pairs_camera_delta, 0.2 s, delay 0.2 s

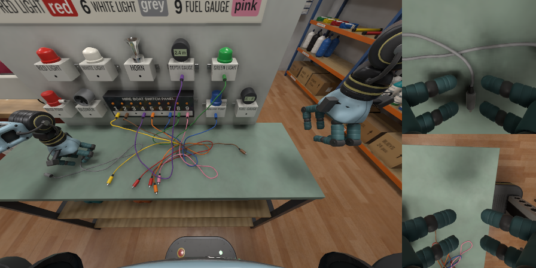R 318 6 373, 0 67 74, 4 74 -67, 25, tips 19 -21 109, 19 21 109, -19 21 109, -19 -20 109. L -495 111 561, 0 67 74, -96 21 -19, 25, tips 19 20 109, 19 -21 109, -19 -20 109, -19 21 109. Base. Head 0 48. Camera 502, 0 -67 -74

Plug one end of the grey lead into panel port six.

R: position x=+0 y=+0 z=+0 rotation rx=+0.0 ry=+0.0 rz=+0.0 grip=+1 thumb thumb_x=+0 thumb_y=-1 thumb_z=+0 index index_x=+0 index_y=+0 index_z=+0 middle middle_x=+0 middle_y=+0 middle_z=+0 ring ring_x=+0 ring_y=+0 ring_z=+0 | L: position x=-1 y=+9 z=+8 rotation rx=+0.0 ry=+0.2 rz=+0.2 grip=-10 thumb thumb_x=+0 thumb_y=-5 thumb_z=+0 index index_x=+0 index_y=+5 index_z=+0 middle middle_x=+0 middle_y=+5 middle_z=+0 ring ring_x=+0 ring_y=-5 ring_z=+0 | head pan=-0.1 tilt=-0.1
